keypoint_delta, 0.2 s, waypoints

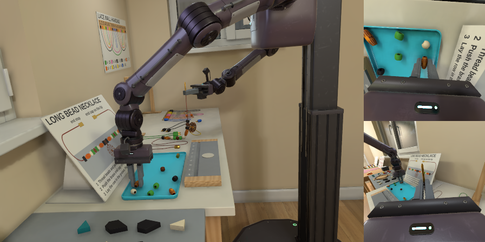R 5 194 1322, -77 0 -64, -64 1 77, 4. L -177 396 833, -1 100 -1, -99 -1 13, 15. Base. Camera 417, -2 24 97, 100 8 0

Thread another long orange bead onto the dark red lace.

R500500499498500503503500496 L503481508507500498495500500 B501500500
